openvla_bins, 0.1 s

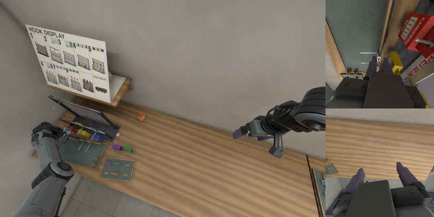R 363 119 526, 0 47 88, 100 6 -3, 94. L -605 209 862, 25 44 86, 21 -89 40, 20. Head 4 62. Camera 948, 0 -47 -88

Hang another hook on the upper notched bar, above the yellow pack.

128 128 128 128 128 128 255 129 129 129 128 128 128 54 128 128
